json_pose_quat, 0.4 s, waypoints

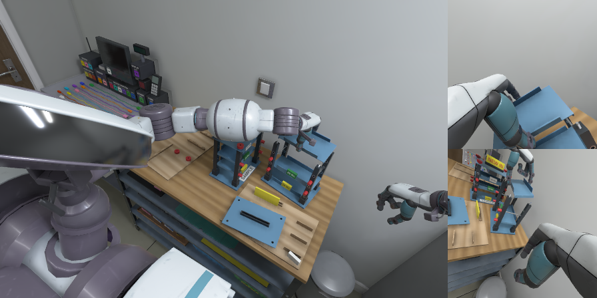R 710 -553 206, 1 1 -100, 74 67 1, 16, tips 22 32 153, 23 84 155, 9 54 92. L 835 -212 296, 36 -10 -93, -90 21 -37, 60, tips 21 -3 153, 22 -111 155, 9 -56 79. Base. Camera 16 -265 890, 66 34 -67, 50 -86 5
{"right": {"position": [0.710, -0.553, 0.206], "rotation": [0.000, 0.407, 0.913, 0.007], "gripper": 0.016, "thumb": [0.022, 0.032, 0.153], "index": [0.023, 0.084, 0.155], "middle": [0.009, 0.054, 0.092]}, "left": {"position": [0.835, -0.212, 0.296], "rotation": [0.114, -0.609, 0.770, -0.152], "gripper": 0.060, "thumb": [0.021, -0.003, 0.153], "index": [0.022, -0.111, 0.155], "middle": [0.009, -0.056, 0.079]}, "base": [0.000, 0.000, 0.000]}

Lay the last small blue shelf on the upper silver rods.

{"right": {"index": [0.023, 0.085, 0.155], "middle": [0.009, 0.054, 0.093]}, "left": {"position": [0.836, -0.213, 0.241], "rotation": [0.098, -0.614, 0.773, -0.126], "gripper": 0.045, "thumb": [0.021, -0.022, 0.153], "index": [0.023, -0.094, 0.155], "middle": [0.009, -0.056, 0.078]}}
